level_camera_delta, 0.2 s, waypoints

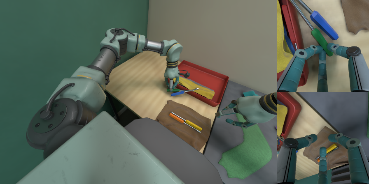R 381 382 179, -4 97 24, -50 19 -85, 31, tips 0 -24 147, 20 11 147, -20 12 147. L 216 454 408, 17 95 -26, -31 -20 -93, 7, tips 0 20 146, 6 -5 146, -6 -5 146. Base. Camera 481, 0 77 64, 100 0 0

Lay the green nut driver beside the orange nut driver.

R500500500499500500501t500500500i501500500m500500500 L491498503500500500493t500488495i485510490m515510489 B500500500
